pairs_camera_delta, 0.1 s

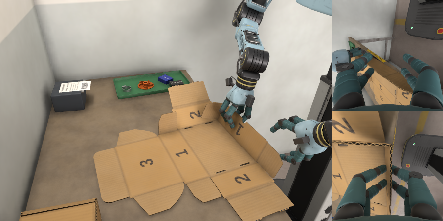R 220 39 876, -19 86 48, 92 -2 39, 0, tips 18 -8 128, 19 6 127, -19 6 128, -19 -7 128. L 333 88 734, -24 22 94, 25 95 -16, 63, tips 19 40 131, 19 -40 131, -19 -39 131, -19 40 131. Base. Camera 554, -1 -83 -55

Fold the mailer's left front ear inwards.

R: position x=+0 y=+0 z=+0 rotation rx=+0.1 ry=-0.1 rz=+0.0 thumb thumb_x=+0 thumb_y=+12 thumb_z=-6 index index_x=+0 index_y=-20 index_z=-12 middle middle_x=+0 middle_y=-21 middle_z=-13 ring ring_x=+0 ring_y=+22 ring_z=-13 | L: position x=+0 y=-1 z=+0 grip=+1 thumb thumb_x=+0 thumb_y=-1 thumb_z=+0 index index_x=+0 index_y=+0 index_z=+0 middle middle_x=+0 middle_y=+0 middle_z=+0 ring ring_x=+0 ring_y=+0 ring_z=+0 | base forward=+0 left=+0 turn_left=+0.0
